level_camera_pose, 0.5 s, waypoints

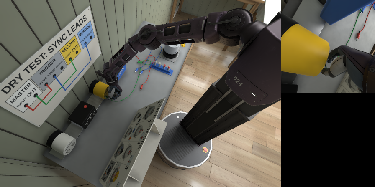R -135 813 424, -30 71 -64, 59 66 46, 24, tips 13 21 104, 19 57 105, 6 58 105, -8 34 55, -18 33 50. Base. Camera 1644, 4 87 49, 100 -5 0
R466703356470571436559566546024t500500500i500500500m500500500r500500500l500500500 B500500500

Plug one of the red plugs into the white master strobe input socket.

R478699356469571437546569556024
